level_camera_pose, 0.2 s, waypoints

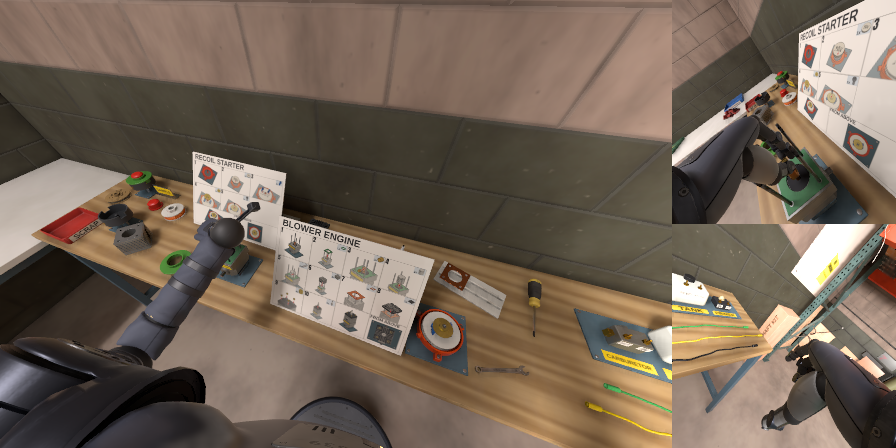R 744 502 -272, 33 94 8, 91 -34 23, 62, tips 15 -6 124, 15 99 125, 6 44 74, -10 40 66, -22 40 59. L -361 555 459, -14 96 25, 83 25 -49, 3, tips 15 -36 125, 23 -51 125, 7 -59 126, -10 -41 61, -21 -40 55. Base. Camera 1557, 0 72 69, 100 0 0
R686625182533594508591466523062t500500500i500500500m500500500r500500500l500500500 L410639365486596525583525451003t500500500i500500500m500500500r500500500l500500500 B500500500

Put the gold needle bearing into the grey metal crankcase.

L409641365486596525583525451000t499495499m499505497l500500499
